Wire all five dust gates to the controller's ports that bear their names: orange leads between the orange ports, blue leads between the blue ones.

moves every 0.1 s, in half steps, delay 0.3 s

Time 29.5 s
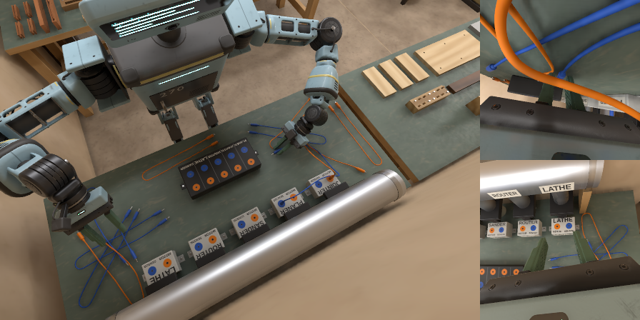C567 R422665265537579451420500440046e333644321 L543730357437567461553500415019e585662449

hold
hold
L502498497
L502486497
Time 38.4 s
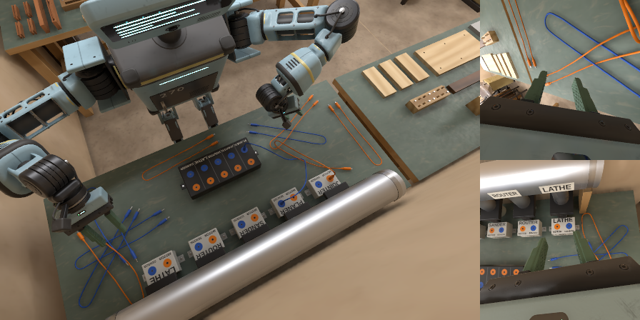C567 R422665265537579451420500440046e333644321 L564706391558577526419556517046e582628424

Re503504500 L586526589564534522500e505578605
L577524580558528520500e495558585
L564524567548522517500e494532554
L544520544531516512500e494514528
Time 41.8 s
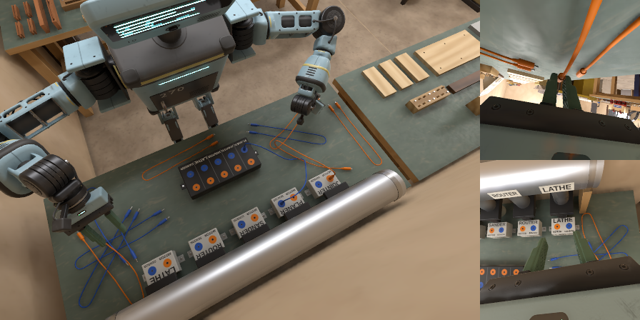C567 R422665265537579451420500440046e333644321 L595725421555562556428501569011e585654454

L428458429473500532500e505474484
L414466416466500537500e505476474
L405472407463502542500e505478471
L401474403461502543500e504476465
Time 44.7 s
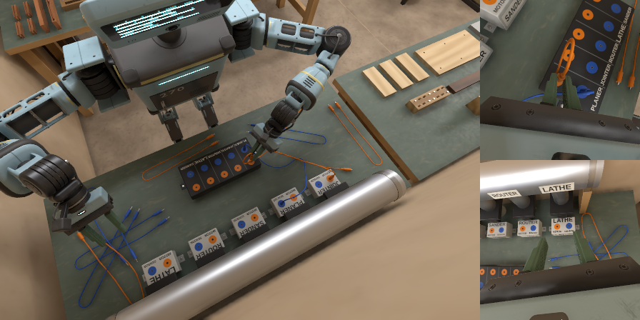C567 R422665265537579451420500440046e333644321 L515714342453579459434499575011e586653425

L500512500
L502514501
hold
hold
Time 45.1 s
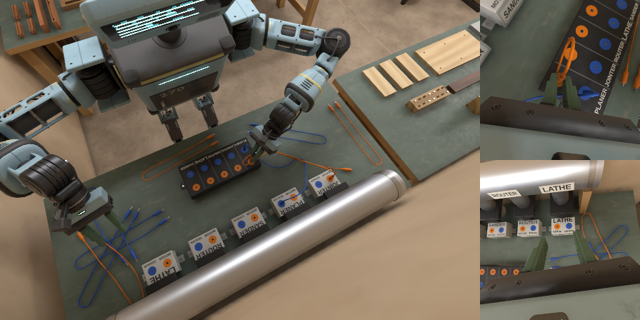C567 R422665265537579451420500440046e333644321 L515717342455579459433501574011e585654424

hold
hold
L500518500
L500526500
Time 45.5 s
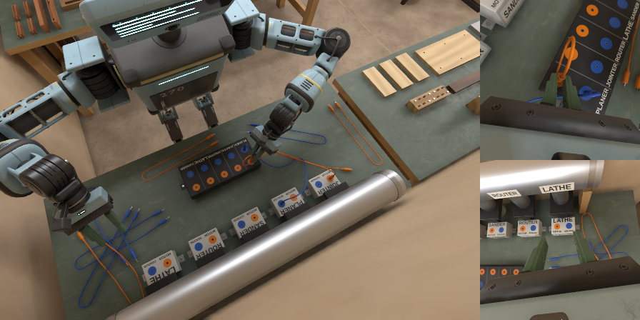C567 R422665265537579451420500440046e333644321 L515717342454578458433501574011e585654424

L500532503
L500532503
L500524503
L500520503
L499510502
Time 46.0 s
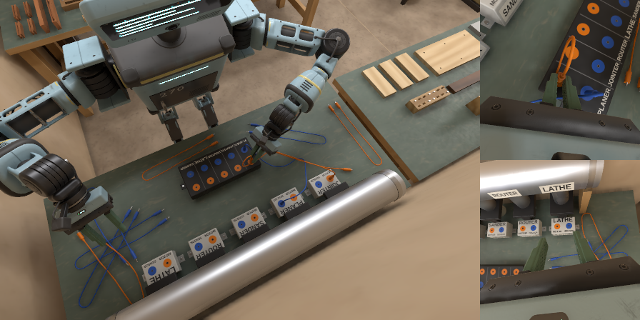C567 R422665265537579451420500440046e333644321 L515719341454578457433501574011e585655425

L499500502
L499498502
hold
hold
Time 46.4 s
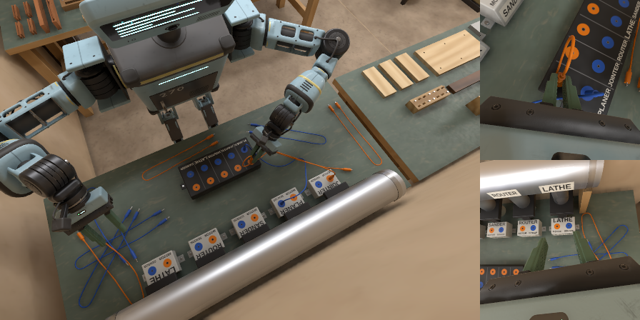C567 R422665265537579451420500440046e333644321 L515719341454578458433501574011e585655424

hold
L500498500502500501515
L500500500502500501516
hold
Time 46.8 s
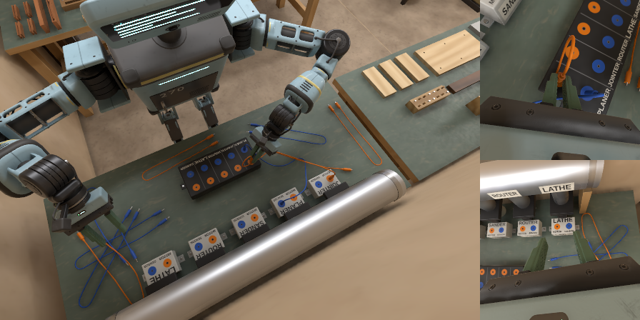C567 R422665265537579451420500440046e333644321 L515719341455579459433501574011e585655424

L502500501
L505494504
L507484508
L513464513
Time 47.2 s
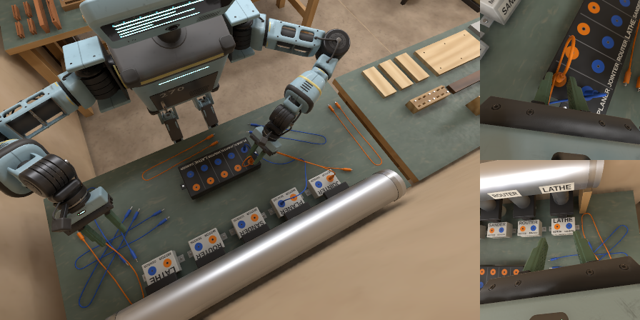C567 R422665265537579451420500440046e333644321 L515719341454579459433500574027e585655424

L519446515498502499503
L528432509498504493500
L538428504497506488503e504462528
L562440495494514472500
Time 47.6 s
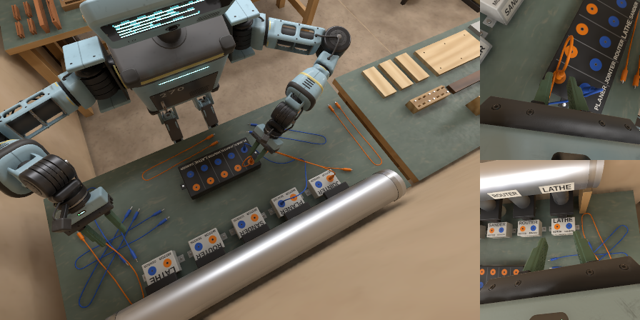C567 R422665265537579451420500440046e333644321 L517715343455579459433500574027e586653427

L591462490490522457505
L614484487490530447500
L628498485492534441505
L633502484495534438500e499486504
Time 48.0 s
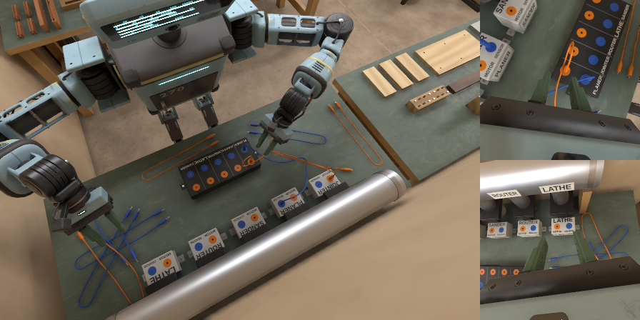C567 R422665265537579451420500440046e333644321 L526700344461583459438510578033e586646433

L633504484498534438503e499486502
L634504487502536438500e498492496
L635504488505536438500e500496500
L637506487508536438500e499496494
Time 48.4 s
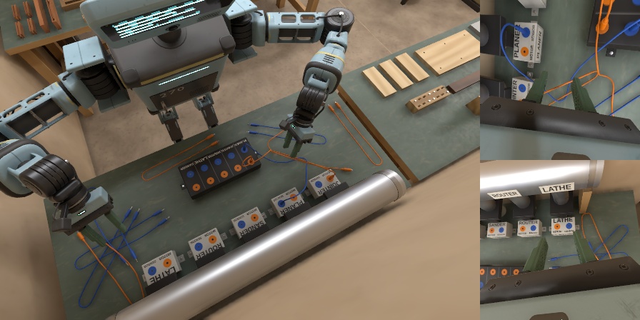C567 R422665265537579451420500440046e333644321 L556698341492591460473537589046e586643436

L634508487513536437500e500500487
L631506487516534437500e499500484
L627516489518532441500e499504482
L611532490518528448500e499508479
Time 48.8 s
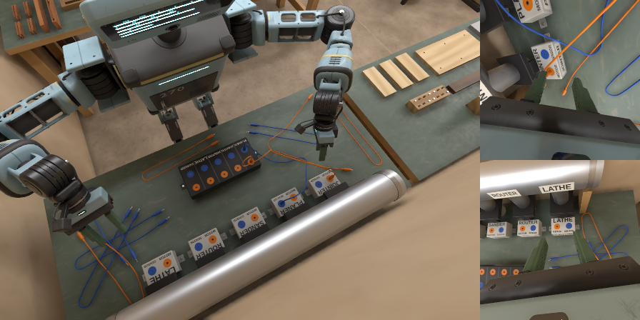C567 R422665265537579451420500440046e333644321 L585699338523590462516535592046e586642435

L592550492517524455500
L560564494513516470500
L531568496508510483500
L511554499502504491500
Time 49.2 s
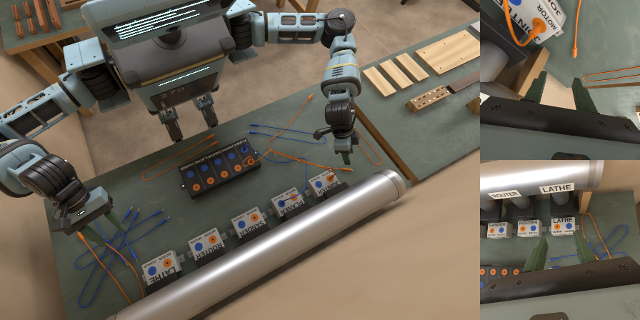C567 R422665265537579451420500440046e333644321 L608703337548581465543513589046e586643432

L503536500
L500518500
hold
hold
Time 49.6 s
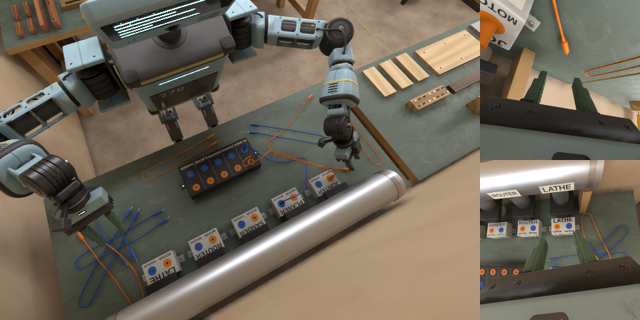C567 R422665265537579451420500440046e333644321 L617716336557575466551500586046e586648427

hold
L498512499500500500496
L497524498500500500490
L497540498
L497548498
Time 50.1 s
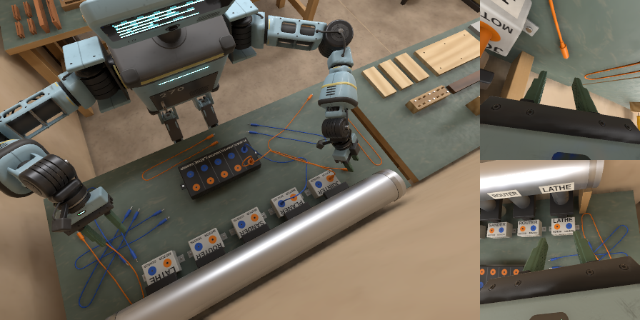C567 R422665265537579451420500440046e333644321 L617717336557575466551500586046e586649427

L498550499e496514482
L500540500
L500524500
L500516500500500500497
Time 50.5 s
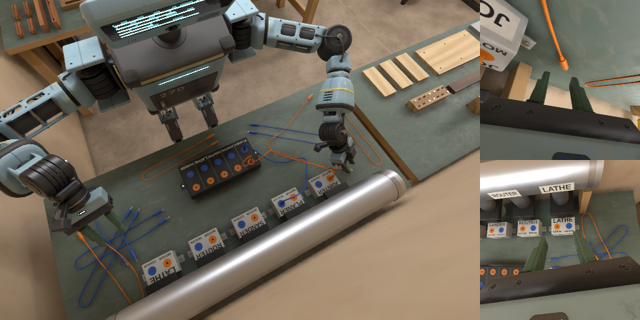C567 R422665265537579451420500440046e333644321 L617725335557575466551500586036e586652424

L500506500500498500497
L500502500500498500467
hold
L503502502500500500500
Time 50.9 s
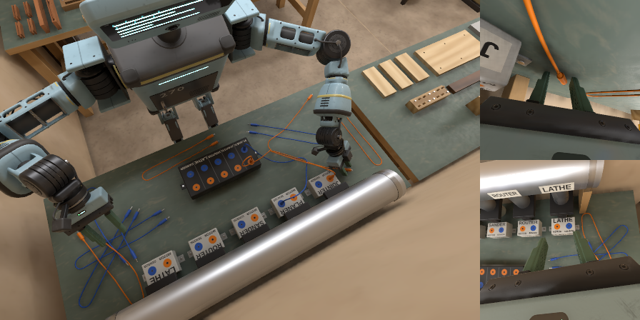C567 R422665265537579451420500440046e333644321 L617731335557574466551500586033e585654422

hold
hold
hold
hold
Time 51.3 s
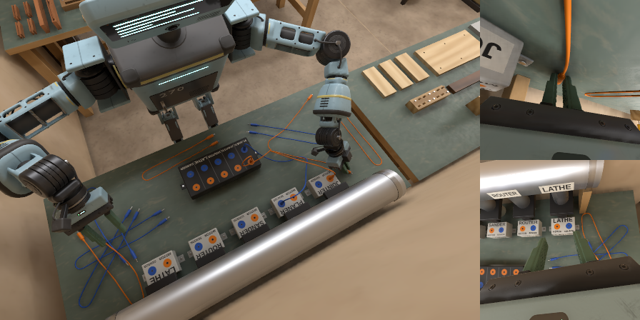C567 R422665265537579451420500440046e333644321 L617731335558574466550500586011e585654422

L502492501
L502480501
L501456498
L497438498
L488422499496496502500
L480414500491490505500
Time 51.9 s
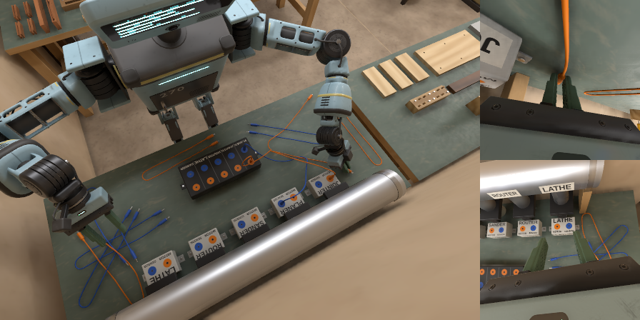C567 R422665265537579451420500440046e333644321 L617730335558574466550500586011e585653423

L463412499481478511500e501466518
L443418499473468515500
L421434497464458520500
L407454499458452525500
